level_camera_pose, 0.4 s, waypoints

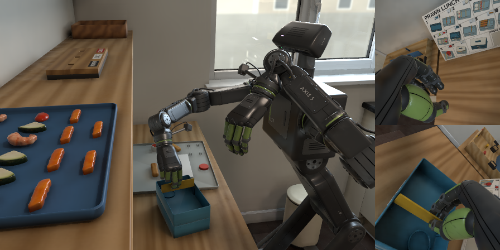R -46 627 929, 0 100 -3, 36 -2 -93, 0, tips 15 41 124, 24 54 125, 6 54 125, -10 42 56, -22 42 51. L 131 367 715, 1 100 0, 82 -1 58, 18, tips 15 -30 125, 21 -63 125, 5 -63 125, -12 -63 122, -27 -66 109. Base. Camera 740, 0 40 92, 100 0 0
R488657482500600497536498407000t500500500i500500500m500500500r500500500l500500500 L533592429501600500582499558018t500500500i500500500m500500500r500500500l500500500 B500500500

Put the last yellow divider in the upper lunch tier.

R488658482500600498536498407000t501511496i498494498m500494497 L533592429501600500582499558019
